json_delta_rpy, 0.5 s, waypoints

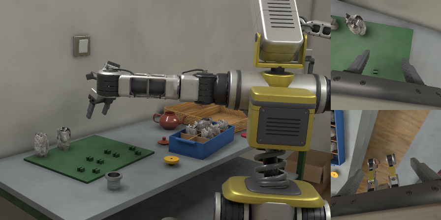R 384 -125 339, 0 0 -100, 0 -100 0, 110. L 360 645 159, 24 34 -91, 82 -57 1, 74. Base. Camera -1279 243 619, 96 7 -25, 8 -100 4

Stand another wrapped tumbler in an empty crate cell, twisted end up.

{"right": {"position": {"x": 0.1, "y": -0.1, "z": 0.1}}, "left": {"position": {"x": -40.3, "y": 124.8, "z": -15.9}, "rotation": {"roll": 0.7, "pitch": 0.1, "yaw": 5.9}}}
